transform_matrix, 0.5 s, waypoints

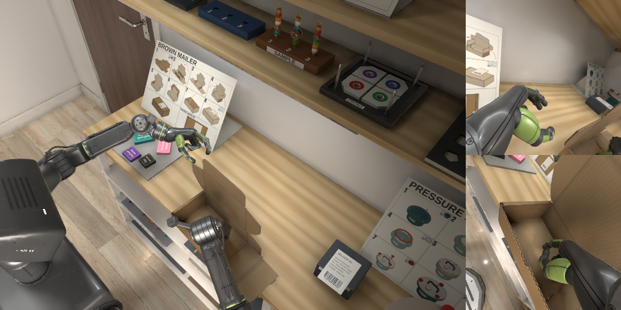R 418 -47 823, -16 -8 -98, 87 45 -18, 0, tips 32 78 94, 29 110 121, 5 40 64, -10 37 59, -22 37 55. L 580 171 943, -8 -86 -50, -99 14 -8, 44, tips 15 -18 124, 23 -77 125, 6 -77 125, -10 -40 66, -22 -39 59. Base. Camera 73 -474 1876, 47 46 -75, 70 -72 0
right matrix: -0.460 0.873 -0.163 0.418 0.888 0.453 -0.078 -0.047 0.005 -0.181 -0.983 0.823; gripper: 0.000; thumb: 0.032 0.078 0.094; index: 0.029 0.110 0.121; middle: 0.005 0.040 0.064; ring: -0.010 0.037 0.059; little: -0.022 0.037 0.055
left matrix: -0.143 -0.986 -0.083 0.580 -0.484 0.143 -0.864 0.171 0.863 -0.084 -0.497 0.943; gripper: 0.044; thumb: 0.015 -0.018 0.124; index: 0.023 -0.077 0.125; middle: 0.006 -0.077 0.125; ring: -0.010 -0.040 0.066; little: -0.022 -0.039 0.059
base: 0.000 0.000 0.000

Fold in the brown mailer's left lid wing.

right matrix: -0.467 0.860 -0.206 0.413 0.884 0.455 -0.106 -0.052 0.003 -0.232 -0.973 0.812; thumb: 0.033 0.078 0.095; index: 0.027 0.094 0.125; ring: -0.010 0.037 0.060
left matrix: -0.143 -0.987 -0.079 0.571 -0.485 0.139 -0.863 0.135 0.863 -0.085 -0.499 0.937; gripper: 0.047; thumb: 0.015 -0.015 0.124; index: 0.023 -0.078 0.125; middle: 0.006 -0.078 0.126; little: -0.021 -0.039 0.060
base: -0.001 0.000 0.000
